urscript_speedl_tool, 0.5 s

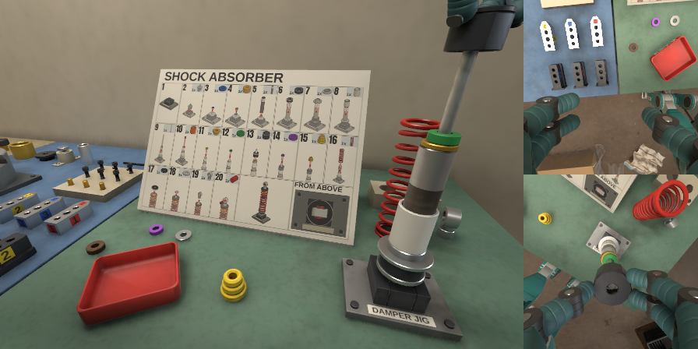R 169 -42 221, 1 100 3, 92 -2 39, 29, tips 0 -23 145, 12 23 146, -12 23 147. L -354 -31 274, 0 100 0, 93 0 -37, 60, tips 0 39 145, 12 -38 146, -12 -38 146. Base. Head 22 25. Camera 277, 0 42 91, 100 0 0

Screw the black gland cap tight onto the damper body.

speedl(in_tool([0.000, 0.000, 0.018, 0.00, 0.00, 0.00]), a=5) # right
rq_move(225) # right
set_thumb([0.000, 0.000, 0.000]) # right
set_index([0.000, 0.000, 0.000]) # right
set_middle([0.000, 0.000, 0.000]) # right
speedl(in_tool([0.000, 0.000, 0.000, 0.00, 0.00, 0.00]), a=5) # left
rq_move(134) # left
set_thumb([0.000, 0.000, 0.000]) # left
set_index([0.000, 0.000, 0.000]) # left
set_middle([0.000, 0.000, 0.000]) # left
set_base([0.000, 0.000, 0.000])
set_head([0.00, 0.00])
